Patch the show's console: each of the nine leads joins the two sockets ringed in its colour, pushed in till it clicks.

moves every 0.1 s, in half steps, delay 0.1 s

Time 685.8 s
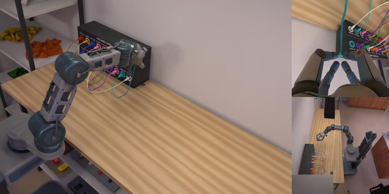C538 R502686577513562578438444555020t500478657i523500656m500517655r483500654e446642476

R488486573502466501500i495498498
R489502575502478501500i494498498
R490514574500490500500i495498498
R491520560t500503499i496499499m500501501r499500501
R495524546t500502499i498499499m500502501r497500501
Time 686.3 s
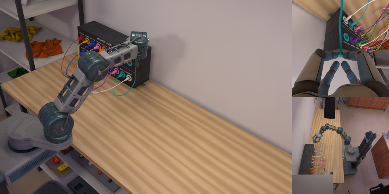C538 R500684593494562578426444539020t500477657i522500656m500517654r483500654e461651494

R500524526i497499499m500502501
R501520510i497499499
R500516500504500500500i497499499
R498510499504500500500i497499499
R500508500496502500500i497499499
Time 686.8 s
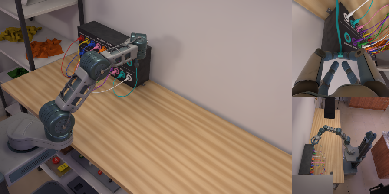C538 R499690602494562579426444538022t500477657i523500657m500519655r480500655e462653498

R501510503487500499500
R500512500497500501500i497499499r501500500
R499512497511500502500i496499499
R499508497502500501500t500502499i495499498m500499499r502500499
R499508502487500499500t500503499i495499498m500498499r502500499
